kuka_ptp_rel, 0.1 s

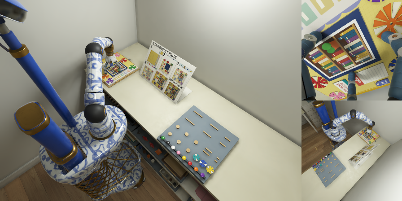R joints -51 53 -5 67 6 61 -74, 439 444 35, -4 0 -100, -49 87 2, 122, tips 0 -69 147, 59 34 147, -60 35 147. Torso joints 489. Base. Camera -65 -560 983, 42 45 -79, 73 -69 0

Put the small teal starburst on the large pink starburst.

PTP_REL {A1 0.00, A2 -0.22, A3 0.00, A4 -0.09, A5 -0.03, A6 0.30, A7 0.04}
GRIP(122.1)
